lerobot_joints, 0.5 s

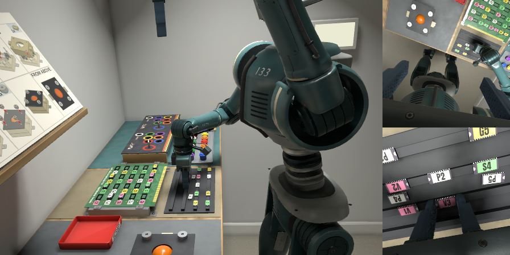R joints 13 47 -38 123 -135 98 58, 319 -231 889, 0 0 -100, 15 99 0, 31. L joints 157 4 -117 68 -23 103 -125, 353 0 1438, 0 0 -100, 0 -100 0, 110. Torso joints 506. Base. Camera 339 830 1482, -5 -94 -34, -100 7 -7
{"right_j1.pos": 12.9, "right_j2.pos": 47.3, "right_j3.pos": -38.4, "right_j4.pos": 123.1, "right_j5.pos": -135.1, "right_j6.pos": 97.8, "right_j7.pos": 58.0, "right_grip.pos": 28, "left_j1.pos": 156.5, "left_j2.pos": 4.0, "left_j3.pos": -116.9, "left_j4.pos": 68.5, "left_j5.pos": -23.2, "left_j6.pos": 102.7, "left_j7.pos": -124.7, "left_grip.pos": 100, "t1.pos": 505.7, "forward.pos": 0.0, "left.pos": 0.0, "turn_left.pos": 0.0}

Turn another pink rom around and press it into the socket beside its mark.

{"right_j1.pos": 17.7, "right_j2.pos": 47.4, "right_j3.pos": -38.7, "right_j4.pos": 124.0, "right_j5.pos": -131.3, "right_j6.pos": 101.1, "right_j7.pos": 52.5, "right_grip.pos": 13, "left_j1.pos": 156.5, "left_j2.pos": 4.0, "left_j3.pos": -116.9, "left_j4.pos": 68.4, "left_j5.pos": -23.2, "left_j6.pos": 102.7, "left_j7.pos": -124.7, "left_grip.pos": 100, "t1.pos": 505.7, "forward.pos": 0.0, "left.pos": 0.0, "turn_left.pos": 0.0}
